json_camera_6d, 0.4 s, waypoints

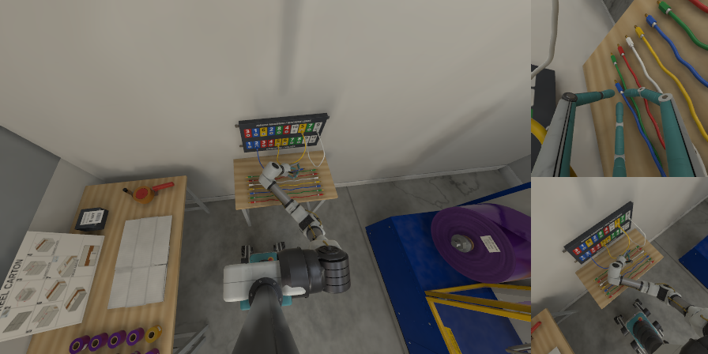R 215 -51 1242, 62 -5 78, -58 65 49, 21, tips 0 -17 199, 15 8 199, -15 9 199. Base. Camera 1137, 0 -45 -89
{"arm": {"position": [0.215, -0.051, 1.242], "rotation": [0.534, 0.757, -0.377, -0.577, 0.652, 0.492], "gripper": 0.021, "thumb": [0.000, -0.017, 0.199], "index": [0.015, 0.008, 0.199], "middle": [-0.015, 0.009, 0.199]}, "base": [0.000, 0.000, 0.000]}

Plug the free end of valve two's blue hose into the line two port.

{"arm": {"position": [0.250, -0.064, 1.271], "rotation": [0.433, 0.806, -0.403, -0.615, 0.591, 0.522], "gripper": 0.021, "thumb": [0.000, -0.017, 0.199], "index": [0.015, 0.009, 0.200], "middle": [-0.014, 0.009, 0.199]}, "base": [0.000, 0.000, 0.000]}
